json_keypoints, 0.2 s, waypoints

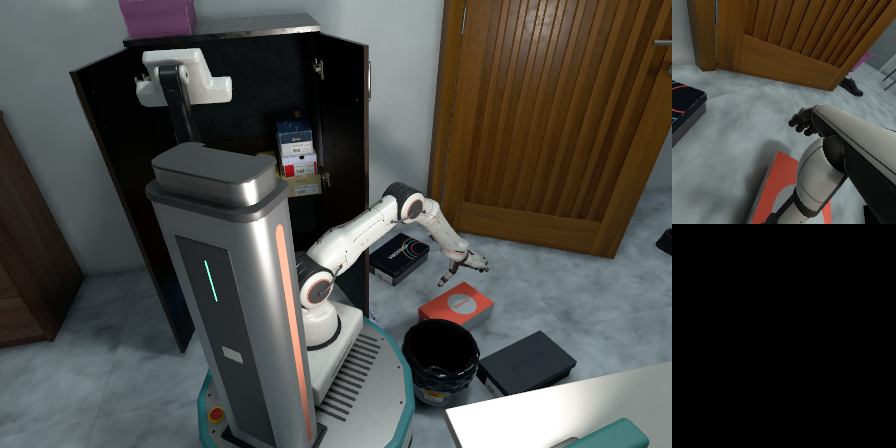R 767 -290 154, 9 16 -98, 86 -51 -1, 136, tips 20 -34 164, 30 167 165, 6 167 166, -18 168 160, -40 164 133. Base. Camera -602 -446 1315, 73 39 -56, 44 -90 -5
{"arm": {"points": [756.6, -309.0, 272.2, 699.6, -250.1, 154.8, 834.2, -329.5, 153.7], "thumb": [20.3, -33.6, 163.7], "index": [30.2, 167.2, 164.9], "middle": [5.7, 167.4, 166.3], "ring": [-18.0, 167.9, 160.4], "little": [-39.7, 164.5, 132.6]}, "base": [0.0, 0.0, 0.000]}

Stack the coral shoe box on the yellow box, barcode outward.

{"arm": {"points": [750.5, -330.7, 271.8, 699.5, -269.3, 153.0, 821.5, -366.4, 152.9], "thumb": [21.1, -34.0, 163.4], "index": [30.1, 167.1, 164.9], "middle": [5.7, 167.3, 166.4], "ring": [-18.0, 167.8, 160.5], "little": [-39.7, 164.4, 132.7]}, "base": [-0.2, 0.1, 0.000]}
